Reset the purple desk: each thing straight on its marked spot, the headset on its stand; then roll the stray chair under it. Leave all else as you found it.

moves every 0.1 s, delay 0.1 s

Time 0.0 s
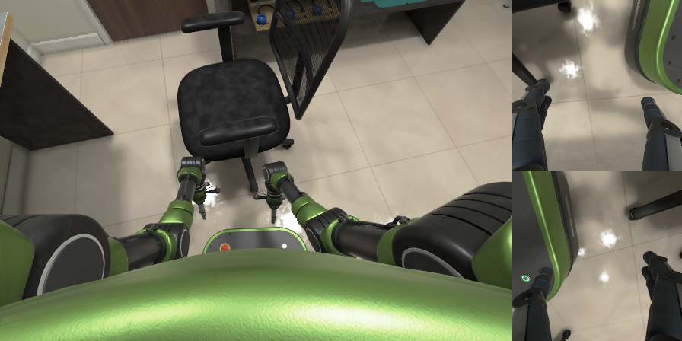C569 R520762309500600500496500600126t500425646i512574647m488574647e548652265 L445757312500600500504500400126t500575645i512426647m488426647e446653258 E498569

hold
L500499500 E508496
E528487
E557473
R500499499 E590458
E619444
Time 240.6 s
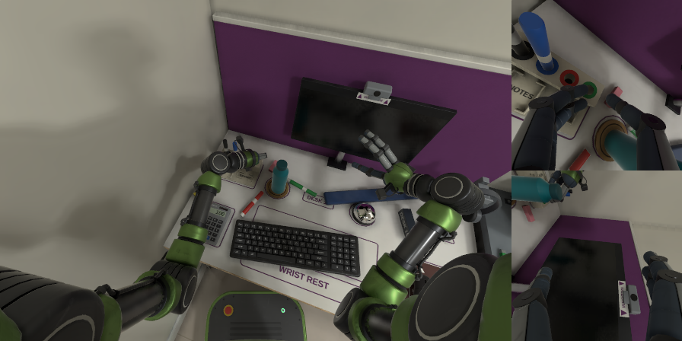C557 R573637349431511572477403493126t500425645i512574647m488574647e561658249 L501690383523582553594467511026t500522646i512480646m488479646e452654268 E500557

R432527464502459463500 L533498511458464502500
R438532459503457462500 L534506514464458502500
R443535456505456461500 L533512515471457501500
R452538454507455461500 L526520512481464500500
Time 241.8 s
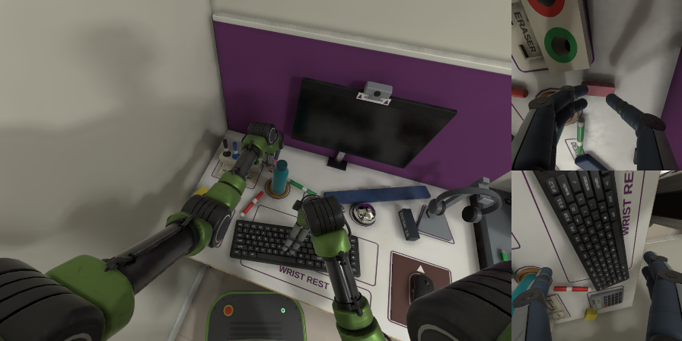C557 R532683309484598494470489405126t500425645i512574647m488574647e566655220 L519701389507600495553500585026t500522646i512480646m488479646e471635298 E500557

R506547490
R502529496
hold
hold
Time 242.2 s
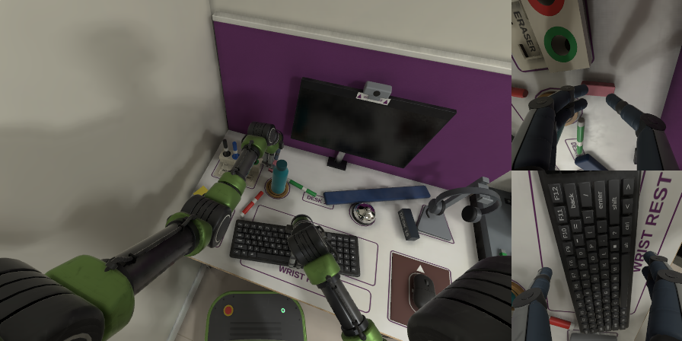C557 R535700305500600500486500401126t500425645i512574647m488574647e574651212 L519702389507600495553500585026t500522646i512480646m488479646e471635299 E500557

hold
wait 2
Lt500504500i500495500m500496500
Lt500512500i500487500m500487500
Lt500520500i500480500m500480500
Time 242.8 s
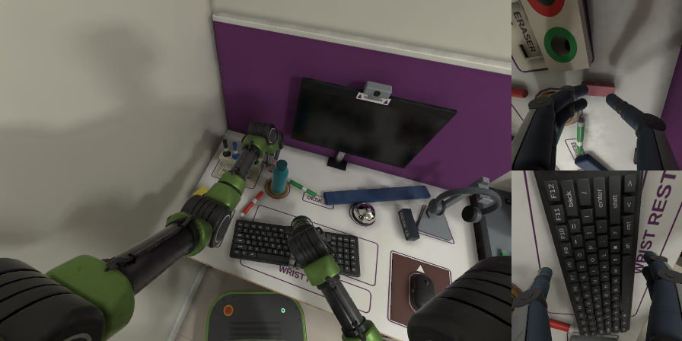C557 R535701305500600500486500401126t500425645i512574647m488574647e574651211 L519702389507600495553500585027t500523646i512479646m488479646e471635299 E500557

Lt500518500i500482500m500482500
hold
hold
hold
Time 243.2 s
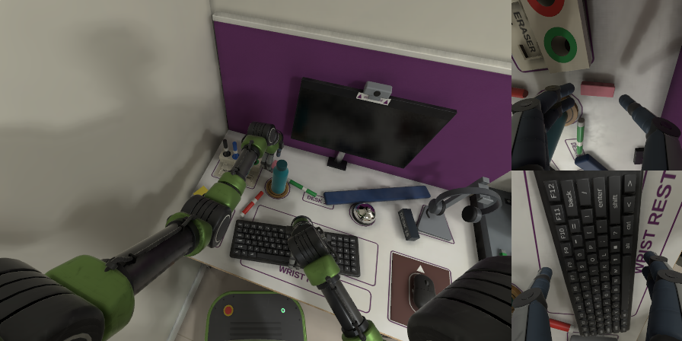C557 R535701305500600500486500401126t500425645i512574647m488574647e574651211 L519702389507600495553500585068t500543646i512458646m488458647e471635299 E500557

hold
L500500499
L500508499
L501516498
L501520498
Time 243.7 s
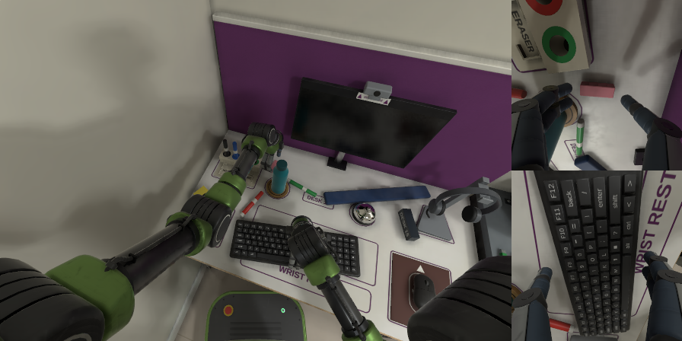C557 R535701305500600500486500401126t500425645i512574647m488574647e574651211 L519703390507600495553500585070t500544646i512457646m488457647e471635299 E500557

L502517498
L501511498
hold
hold
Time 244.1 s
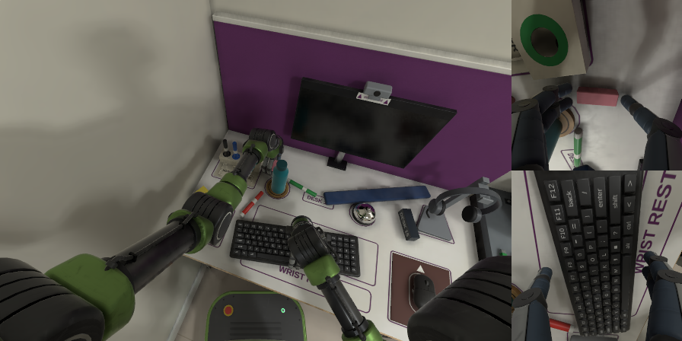C557 R535701305500600500486500401126t500425645i512574647m488574647e574651211 L520709389507600495553500585070t500544646i512457646m488457647e472634300 E500557

hold
Lt500496500i500504500m500504500
Lt500488500i500512500m500512500
Li500512500m500512500
Lt500488500i500512500m500512500
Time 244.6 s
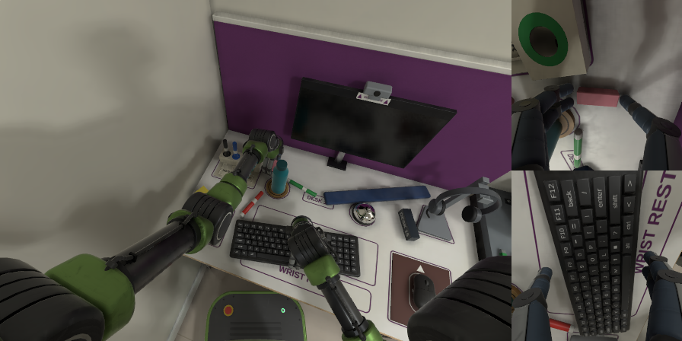C557 R535701305500600500486500401126t500425645i512574647m488574647e574651211 L520709389507600495553500585057t500538646i512464646m488464647e472634300 E500557

Lt500498499i500501500m500501500
Lt500493498i500503499m500503499
Lt500489497i500506498m500506498
Lt500488497i500508498m500508498
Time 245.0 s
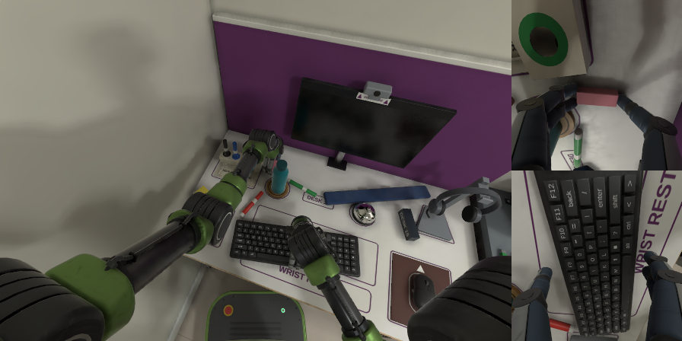C557 R535701305500600500486500401126t500425645i512574647m488574647e574651211 L520709389507600495553500585055t500537646i512465647m488465647e472634300 E500557

Lt500489498i500510499m500510499
Lm500510499
hold
hold
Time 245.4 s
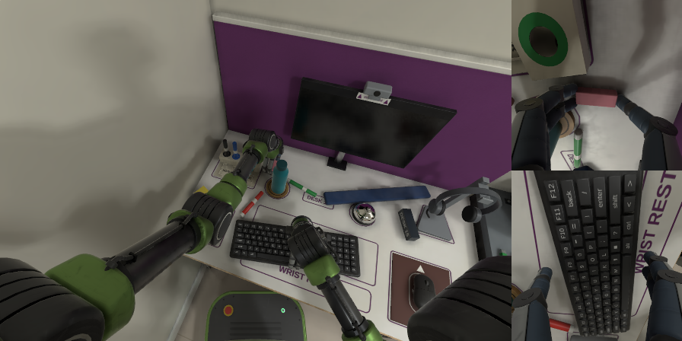C557 R535701305500600500486500401126t500425645i512574647m488574647e574651211 L520709389507600495553500585052t500535645i512465647m488465647e472634300 E500557

L500487499502503500500
L500473499503508500500
L500457496504523502500
L497448494504539504500
